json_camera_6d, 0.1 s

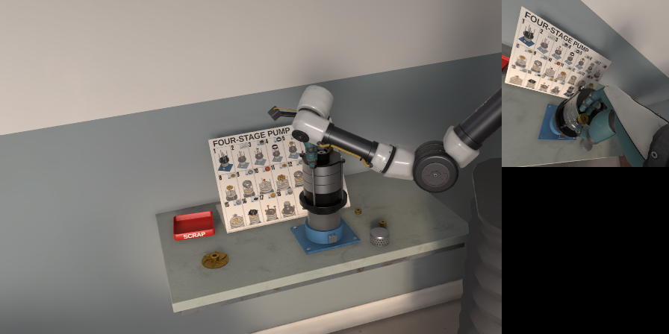R 166 -19 1414, 8 90 42, 11 -43 90, 26, tips 15 26 124, 23 67 125, 7 67 125, -10 40 66, -21 39 60. Base. Camera 880, -9 -90 -43
{"arm": {"position": [0.166, -0.019, 1.414], "rotation": [-0.990, 0.023, 0.136, 0.113, -0.430, 0.896], "gripper": 0.026, "thumb": [0.015, 0.026, 0.124], "index": [0.023, 0.067, 0.125], "middle": [0.007, 0.067, 0.125], "ring": [-0.010, 0.040, 0.066], "little": [-0.021, 0.039, 0.060]}, "base": [0.000, 0.000, 0.000]}

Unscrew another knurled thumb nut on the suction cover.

{"arm": {"position": [0.167, -0.018, 1.414], "rotation": [-0.907, -0.104, 0.409, 0.413, -0.422, 0.807], "gripper": 0.027, "thumb": [0.015, 0.026, 0.124], "index": [0.023, 0.067, 0.125], "middle": [0.006, 0.069, 0.125], "ring": [-0.010, 0.040, 0.066], "little": [-0.021, 0.039, 0.060]}, "base": [0.000, 0.000, 0.000]}
